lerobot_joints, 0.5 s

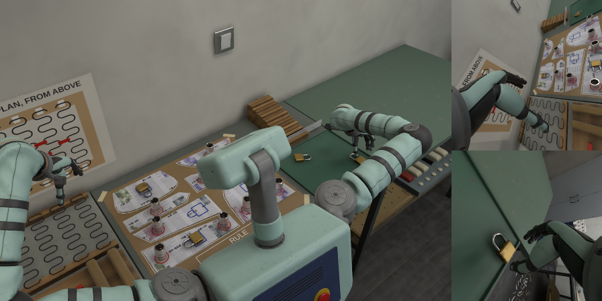R joints 112 115 -116 99 100 -107 122, 359 -650 855, -35 -1 -94, 6 -100 -1, 53, tips 13 6 105, 18 72 106, 4 72 105. L joints 104 102 -45 100 154 -106 29, 466 328 1142, 0 0 -100, -77 64 0, 81, tips 13 10 103, 18 -89 104, 3 -90 105. Torso joints 130. Base. Camera -291 334 1800, 65 -39 -65, -53 -84 -3
{"right_j1.pos": 112.4, "right_j2.pos": 115.3, "right_j3.pos": -116.2, "right_j4.pos": 98.9, "right_j5.pos": 100.0, "right_j6.pos": -107.1, "right_j7.pos": 122.0, "right_grip.pos": 66, "right_thumb_x.pos": 12.6, "right_thumb_y.pos": 6.3, "right_thumb_z.pos": 104.5, "right_index_x.pos": 18.3, "right_index_y.pos": 72.0, "right_index_z.pos": 105.6, "right_middle_x.pos": 4.0, "right_middle_y.pos": 72.1, "right_middle_z.pos": 105.1, "left_j1.pos": 103.8, "left_j2.pos": 101.9, "left_j3.pos": -45.0, "left_j4.pos": 99.6, "left_j5.pos": 153.5, "left_j6.pos": -105.6, "left_j7.pos": 28.9, "left_grip.pos": 100, "left_thumb_x.pos": 12.7, "left_thumb_y.pos": 10.3, "left_thumb_z.pos": 103.3, "left_index_x.pos": 17.8, "left_index_y.pos": -89.1, "left_index_z.pos": 104.2, "left_middle_x.pos": 3.4, "left_middle_y.pos": -89.6, "left_middle_z.pos": 105.2, "t1.pos": 130.1, "forward.pos": 0.0, "left.pos": 0.0, "turn_left.pos": 0.0}

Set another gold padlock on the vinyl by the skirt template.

{"right_j1.pos": 110.1, "right_j2.pos": 114.0, "right_j3.pos": -117.9, "right_j4.pos": 99.0, "right_j5.pos": 97.5, "right_j6.pos": -102.4, "right_j7.pos": 122.5, "right_grip.pos": 66, "right_thumb_x.pos": 12.7, "right_thumb_y.pos": 6.4, "right_thumb_z.pos": 104.5, "right_index_x.pos": 18.2, "right_index_y.pos": 72.7, "right_index_z.pos": 105.5, "right_middle_x.pos": 4.0, "right_middle_y.pos": 72.2, "right_middle_z.pos": 105.1, "left_j1.pos": 103.8, "left_j2.pos": 101.9, "left_j3.pos": -45.0, "left_j4.pos": 99.6, "left_j5.pos": 153.6, "left_j6.pos": -105.6, "left_j7.pos": 28.9, "left_grip.pos": 100, "left_thumb_x.pos": 12.7, "left_thumb_y.pos": 10.3, "left_thumb_z.pos": 103.3, "left_index_x.pos": 17.8, "left_index_y.pos": -89.1, "left_index_z.pos": 104.2, "left_middle_x.pos": 3.4, "left_middle_y.pos": -89.6, "left_middle_z.pos": 105.2, "t1.pos": 130.1, "forward.pos": 0.1, "left.pos": 0.1, "turn_left.pos": 0.0}
